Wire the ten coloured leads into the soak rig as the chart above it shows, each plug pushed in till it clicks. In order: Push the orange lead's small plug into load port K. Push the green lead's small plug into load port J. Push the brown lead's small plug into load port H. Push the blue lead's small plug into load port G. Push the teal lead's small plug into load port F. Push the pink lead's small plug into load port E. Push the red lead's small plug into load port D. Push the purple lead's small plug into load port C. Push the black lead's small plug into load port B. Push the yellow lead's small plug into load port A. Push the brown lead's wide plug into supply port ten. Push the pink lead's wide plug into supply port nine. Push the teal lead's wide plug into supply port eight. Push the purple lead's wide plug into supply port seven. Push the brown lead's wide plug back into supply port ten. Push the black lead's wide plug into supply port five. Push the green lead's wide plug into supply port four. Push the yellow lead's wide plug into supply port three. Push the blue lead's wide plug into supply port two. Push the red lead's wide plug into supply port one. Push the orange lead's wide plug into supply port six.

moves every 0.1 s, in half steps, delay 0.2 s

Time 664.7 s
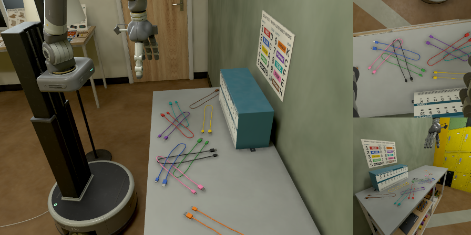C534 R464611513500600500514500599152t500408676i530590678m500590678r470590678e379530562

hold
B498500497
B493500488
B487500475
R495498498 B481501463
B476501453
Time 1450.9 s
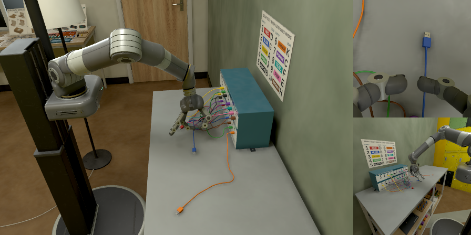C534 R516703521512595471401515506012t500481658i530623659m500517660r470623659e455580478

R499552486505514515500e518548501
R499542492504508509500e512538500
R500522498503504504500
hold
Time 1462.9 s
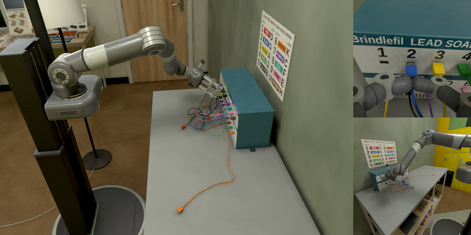C534 R550685604589546500501497400000t500488659i530609668m500509661r470611668e472593528

R514500497
R516500497
R518498497
R520498496
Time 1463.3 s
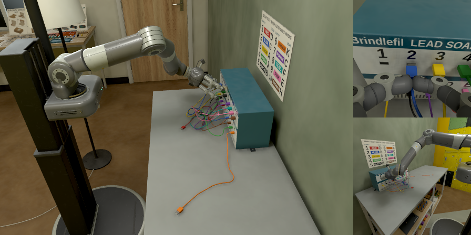C534 R550685604589546500501497400000t500489658i530609668m500509661r470611668e472593528

R522500496
R524500496
R522500496
R519500494498500498500
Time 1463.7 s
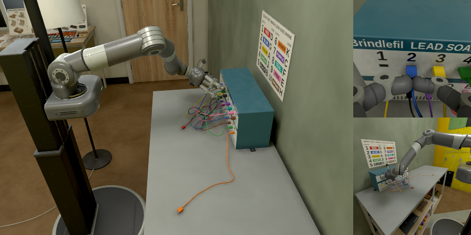C534 R551685604589546500501498400000t500488658i530609668m500509660r470611668e472593528

hold
hold
R513500496
R508500497i500501499
R502500498t500501500i500505497m500498499r500503498
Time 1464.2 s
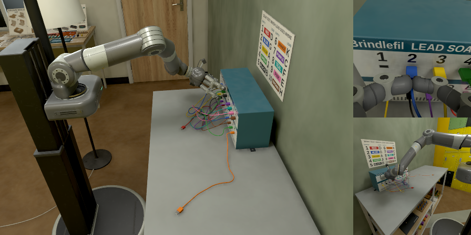C534 R551685604589545500501497400000t500488658i530609668m500509660r470611668e472593529

R498502498t500496500i500511492m500504500r500509493
R495502497t500493500i500513490m500508500r500512490
R491500498t500493500i500510492m500509500r500511491
R479492498500500502500i500506495m500508500r500509493
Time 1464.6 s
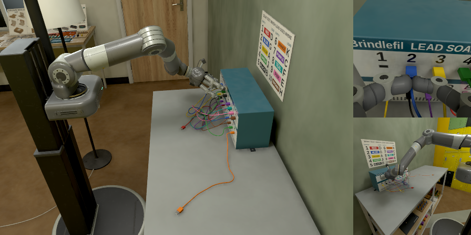C534 R551685604589545499501497400000t500487658i530615665m500509660r470614665e472593529

R465482498499500504500t500498500m500507501r500506495
R457466498500500512500m500502500e487458486
R453454498500502520500m500499500r500499501e482446477
R463448497501506530500r500498502e477440474
